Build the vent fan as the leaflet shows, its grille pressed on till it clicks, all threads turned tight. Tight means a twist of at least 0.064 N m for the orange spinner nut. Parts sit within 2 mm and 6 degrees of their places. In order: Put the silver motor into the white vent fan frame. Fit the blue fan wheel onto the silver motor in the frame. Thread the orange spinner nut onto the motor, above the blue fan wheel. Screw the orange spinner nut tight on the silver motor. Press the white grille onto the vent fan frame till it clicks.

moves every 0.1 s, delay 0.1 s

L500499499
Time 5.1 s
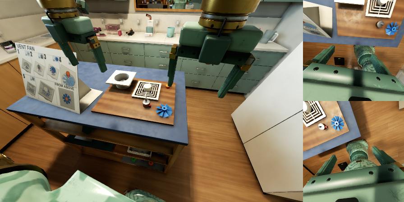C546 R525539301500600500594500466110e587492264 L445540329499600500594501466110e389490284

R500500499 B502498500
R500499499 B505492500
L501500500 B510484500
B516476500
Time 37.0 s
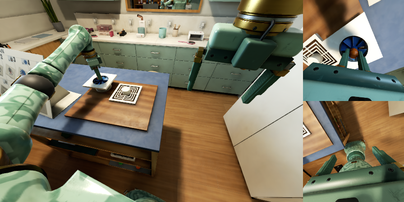C546 R537538297500600500594500466110e597493258 L418586383500600500444500583026e402551315

L499500499499488500500
L500499499500476500500
L500499499500463500500
L500499500500453500500
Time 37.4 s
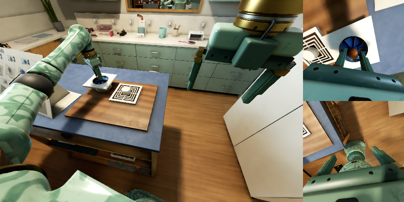C546 R537538297500600500594500466110e597493258 L418586383500600500425500566039e401550315

L500499500499449500500
L500499499499448500500
L500500499500448501500
L500499500500448501500
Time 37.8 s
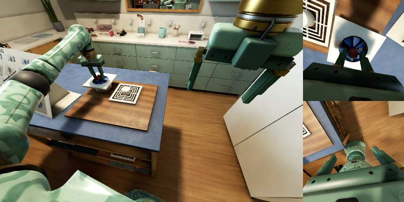C547 R537538297500600500594500466110e597493258 L418586383500600499400500497039e400548315

L500499500499448500500
L500499499499448500500
L500500499500448500500
L500500499500448500500
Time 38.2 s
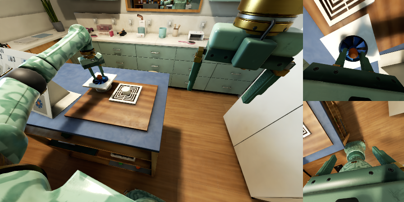C547 R537538297500600500594500466110e597493258 L418586383500600499431499428039e399545314

L500499500499448500500
L500499500499448500500
L501499500499448501500
L500499499499448501500
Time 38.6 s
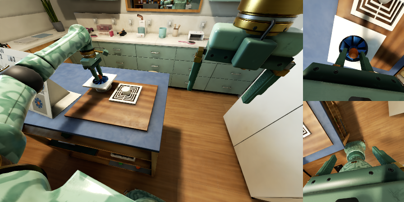C547 R537538297500600500594500466110e597493257 L418586383500600499501499400039e398543314

L500499499500448500500
L500500499500448500500
L500499500500448500500
L500499500499449500500
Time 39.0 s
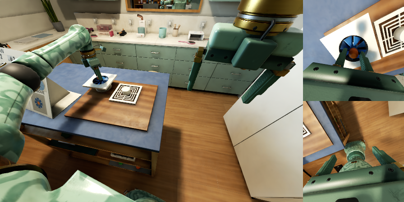C546 R537538297500600500594500466110e597493258 L418586383500600500571500430039e398541314

L500499499499449500500
L500499499500448500500
L499499499500448500500e498493500
L500499500499448500500
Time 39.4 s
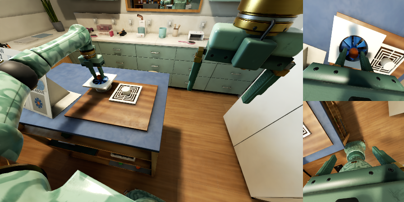C547 R537538297500600500594500466110e597493258 L418586383500600500600500499039e397539314

L500499500499448500500
L501500500500451500500
L500499499500462500500
L500499499500476500461
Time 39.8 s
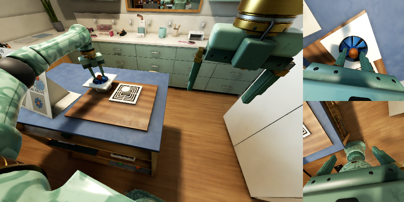C547 R537539297500600500594500466110e597493258 L418586383500600500575501566039e397537314

L500499499500488500500
hold
hold
hold
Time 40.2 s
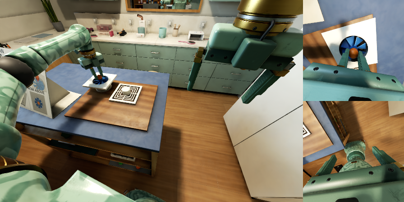C547 R537539297500600500594500466110e597493258 L418585383500600500563501577026e397536313

hold
L500501500500507500500
L500503500500518500500
L500505499500531500500
L499507499500543500500
